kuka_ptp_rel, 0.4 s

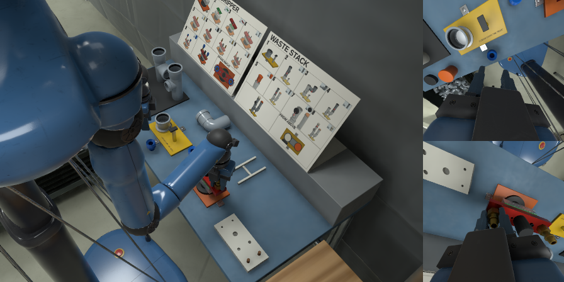R joints -7 -6 102 0 -97 165, 397 -176 110, 0 0 -100, -38 92 0, 26. L joints -8 -10 115 0 -105 -37, 368 173 161, 0 0 -100, -71 -71 0, 39. Torso joints 795. Base. Camera -120 -689 1204, 44 47 -77, 72 -69 0

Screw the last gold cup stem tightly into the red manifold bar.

R: PTP_REL {A1 0.00, A2 0.00, A3 -0.01, A4 -0.03, A5 0.04, A6 1.66}
R: GRIP(40.9)
